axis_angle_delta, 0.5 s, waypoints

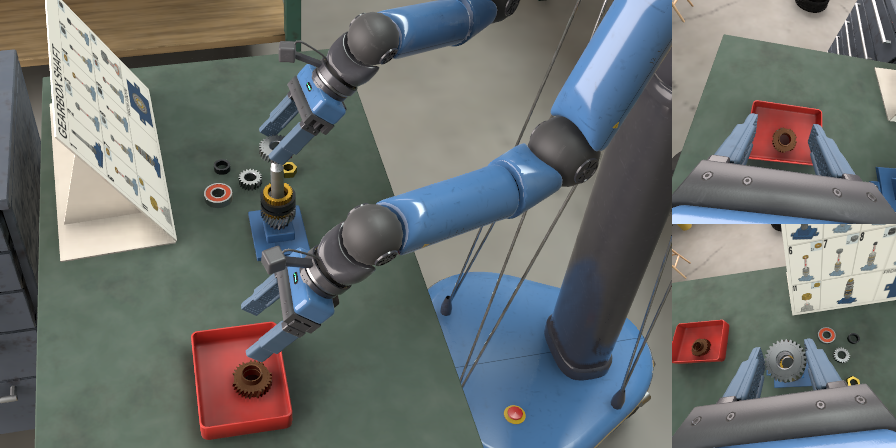R 586 62 211, 67 5 -74, 8 -100 0, 53. L 663 371 157, 67 -4 -74, -6 -100 0, 68. Base. Camera 740 1128 1155, -16 -67 -72, -98 21 3

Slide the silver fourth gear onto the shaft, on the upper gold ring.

right position: -0.1 -0.1 -3.5; rotation: 0.30 -0.95 -0.07 0.1; gripper: 4.3
left position: 0.0 0.0 0.0
base: 0.0 0.0 0.0
